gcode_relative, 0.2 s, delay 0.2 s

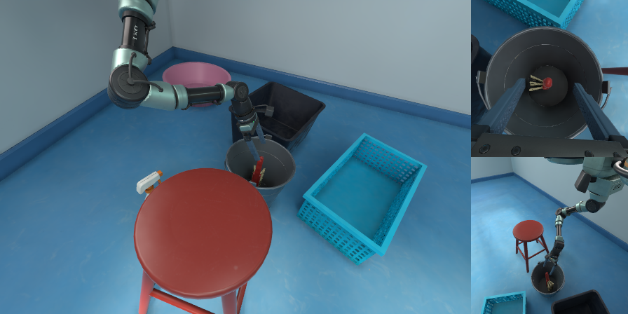R 438 1 328, 46 6 -89, 0 -100 -7, 80. Camera 484 -605 882, -15 68 -71, 95 31 9

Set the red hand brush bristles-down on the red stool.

G91 G1 X2.5 Y0.7 Z-13.6 A0.2 B0.2 C0.0 S73.0
